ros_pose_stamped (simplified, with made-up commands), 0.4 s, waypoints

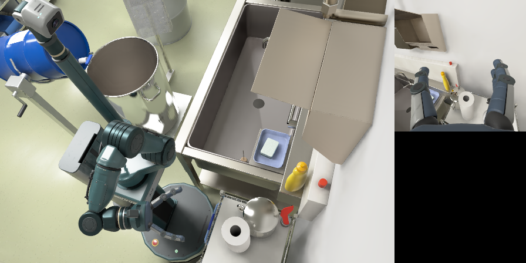R 368 -116 585, 91 41 -7, 40 -91 -6, 106, tips 0 -63 122, 10 62 123, -10 62 123. Camera 595 -211 1366, -30 38 -88, 92 35 -16
pose: {position: {x: 0.3680, y: -0.1156, z: 0.5854}, orientation: {x: -0.720, y: -0.130, z: -0.661, w: 0.163}}
gripper: {position: 0.1059}
thumb: {thumb_x: 0.0000, thumb_y: -0.0634, thumb_z: 0.1223}
index: {index_x: 0.0097, index_y: 0.0624, index_z: 0.1233}
middle: {middle_x: -0.0097, middle_y: 0.0624, middle_z: 0.1233}

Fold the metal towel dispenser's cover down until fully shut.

pose: {position: {x: 0.3676, y: -0.1154, z: 0.5977}, orientation: {x: -0.720, y: -0.130, z: -0.662, w: 0.164}}
